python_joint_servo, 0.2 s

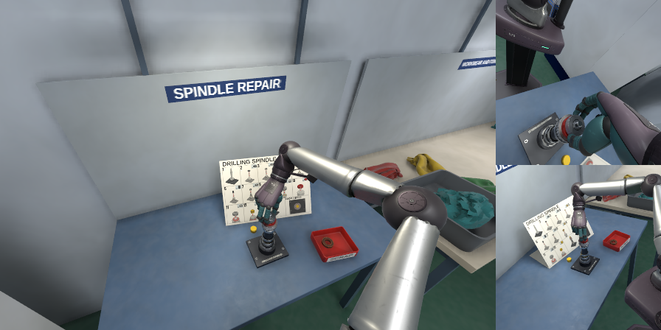R joints 29 58 70 74 -19 94 -107, 499 121 208, 0 -1 -100, -80 60 0, 33, tips 15 22 124, 24 70 125, 6 71 125, -10 40 60, -21 40 55. Torso joints 663. Base. Camera 30 161 765, 81 7 -58, 8 -100 0
arm.servo_j([0.504, 1.019, 1.230, 1.295, -0.329, 1.634, -1.869])
arm.gripper.move(0.033)
arm.move_thumb(0.015, 0.022, 0.124)
arm.move_index(0.024, 0.070, 0.125)
arm.move_middle(0.006, 0.071, 0.125)
arm.move_ring(-0.010, 0.040, 0.060)
arm.move_little(-0.021, 0.040, 0.055)
torso.move(0.663)
base.move(0.000, 0.000, 0.000)

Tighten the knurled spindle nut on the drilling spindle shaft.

arm.servo_j([0.673, 0.917, 1.229, 1.482, -0.211, 1.282, -1.530])
arm.gripper.move(0.018)
arm.move_thumb(0.017, 0.047, 0.117)
arm.move_index(0.022, 0.058, 0.122)
arm.move_middle(0.005, 0.056, 0.120)
arm.move_ring(-0.010, 0.041, 0.057)
arm.move_little(-0.021, 0.041, 0.053)
torso.move(0.662)
